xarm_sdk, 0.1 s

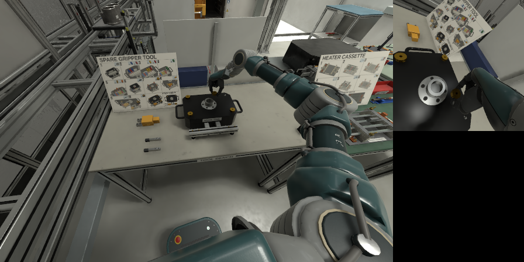R 672 -294 988, -1 3 -100, 83 55 1, 12, tips 15 26 124, 15 63 126, 6 44 66, -10 42 59, -22 41 54. Base. Head -17 52. Camera 126 -27 1422, 59 -18 -79, -29 -96 0
arm.set_servo_cartesian([672.3, -294.4, 988.2, 179.4, -1.5, 123.5])
arm.set_gripper_position(107)
arm.move_thumb(15.4, 26.4, 124.3)
arm.move_index(15.1, 63.1, 125.9)
arm.move_middle(6.3, 43.9, 66.1)
arm.move_ring(-9.7, 41.9, 58.9)
arm.move_little(-21.7, 40.8, 53.7)
base.move(0.0, 0.0, 0.0)
head.move(-16.9, 52.0)

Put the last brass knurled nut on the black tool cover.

arm.set_servo_cartesian([685.2, -347.4, 985.9, 179.7, -1.3, 121.9])
arm.set_gripper_position(0)
arm.move_thumb(15.4, 33.8, 122.3)
arm.move_index(16.2, 55.1, 123.4)
arm.move_middle(6.2, 43.9, 65.6)
arm.move_ring(-9.8, 42.0, 58.8)
arm.move_little(-21.4, 40.8, 53.8)
